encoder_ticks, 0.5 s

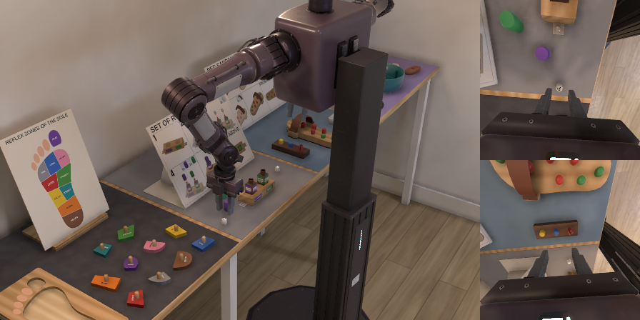R joints 87 79 -122 129 -52 -10 36, 284 -235 152, -3 26 -97, -99 -10 0, 46. L joints 48 87 -115 129 -29 -38 27, 160 305 62, 0 0 -100, -99 -11 0, 32. Torso joints 921. Base. Camera -953 1505 1196, 57 -65 -50, -75 -66 0
3034,2947,662,3521,1452,1932,2462,46,2590,3035,738,3516,1721,1617,2350,32,921,0,0,2048

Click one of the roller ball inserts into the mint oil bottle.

3035,2947,662,3521,1452,1932,2462,46,2568,2993,729,3463,1764,1628,2331,32,921,0,0,2048
